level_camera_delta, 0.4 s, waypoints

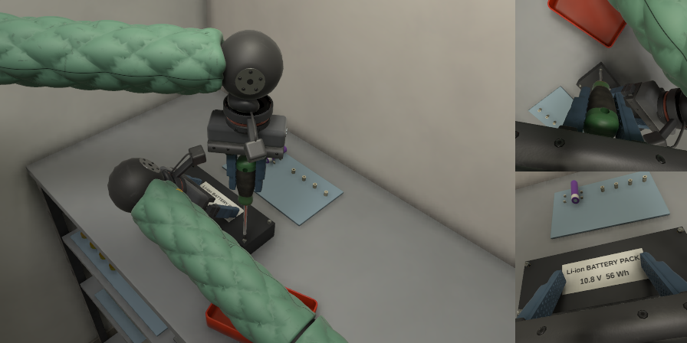R -64 642 636, 53 65 54, 72 0 -70, 100. L -1 501 533, 0 100 0, -99 0 10, 30. Base. Camera 698, 2 67 74, 100 -4 0

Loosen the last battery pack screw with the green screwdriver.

R501507499499500501500 L498506501500544500470 B500500500
